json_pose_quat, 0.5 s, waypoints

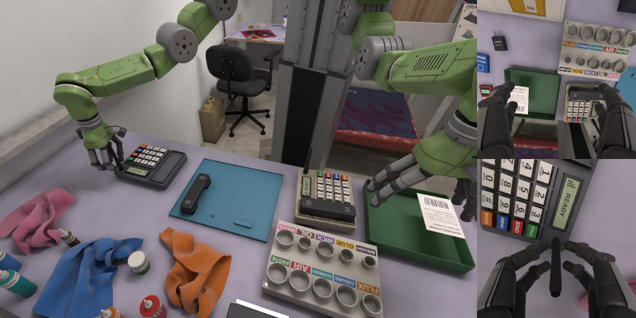R 623 -340 59, 0 0 -100, 79 61 0, 24, tips 19 -20 146, 18 20 146, -18 17 146, -18 -18 146. L 393 429 217, 0 0 -100, 42 -91 0, 126, tips 18 74 147, 18 -74 147, -18 -74 147, -18 74 147. Base. Camera 805 339 579, -57 -47 -68, -61 79 -3
{"right": {"position": [0.623, -0.340, 0.059], "rotation": [0.002, -0.443, -0.896, 0.000], "gripper": 0.024, "thumb": [0.019, -0.020, 0.146], "index": [0.018, 0.020, 0.146], "middle": [-0.018, 0.017, 0.146], "ring": [-0.018, -0.018, 0.146]}, "left": {"position": [0.393, 0.429, 0.217], "rotation": [0.001, -0.976, -0.216, -0.002], "gripper": 0.126, "thumb": [0.018, 0.074, 0.147], "index": [0.018, -0.074, 0.147], "middle": [-0.018, -0.074, 0.147], "ring": [-0.018, 0.074, 0.147]}, "base": [0.000, 0.000, 0.000]}

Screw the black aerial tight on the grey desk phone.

{"right": {"position": [0.630, -0.321, 0.060], "rotation": [0.002, 0.134, -0.991, -0.003], "thumb": [0.019, -0.021, 0.147], "index": [0.018, 0.020, 0.147], "middle": [-0.018, 0.020, 0.147], "ring": [-0.018, -0.020, 0.146]}, "left": {"rotation": [0.000, -0.976, -0.216, -0.002]}}
